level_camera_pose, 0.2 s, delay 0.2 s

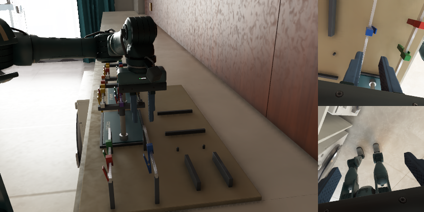R -362 223 324, 0 100 0, -58 0 -82, 110. L -44 310 702, 0 100 1, -99 0 -16, 29. Base. Camera 481, -1 37 93, 100 2 0
R409556331500600500442500418110 L489577426500600501401500484029 B500500500

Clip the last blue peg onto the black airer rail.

L493586419500600501401501485029
